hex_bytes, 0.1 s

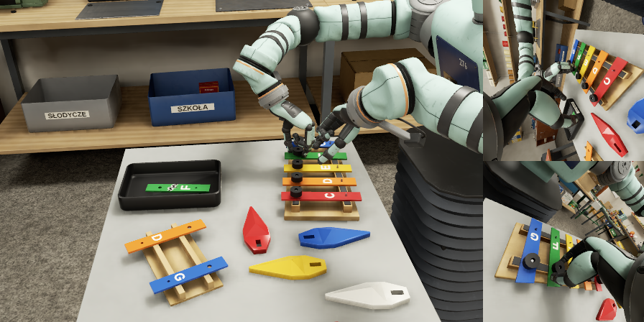R 102 548 942, 0 100 0, 82 0 -57, 11, tips 12 22 105, 13 54 105, 5 37 62. L 120 443 758, -57 82 -2, 5 0 -100, 23, tips 12 -15 104, 13 -64 105, 6 -37 62. Camera 1395, -2 52 86, 100 4 0

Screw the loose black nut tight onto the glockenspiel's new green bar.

7FD7FF80F7EA800AC0FFF7FF8347F480C7D47E98027FC7EC800800800800800800B80800800800800800800800800800
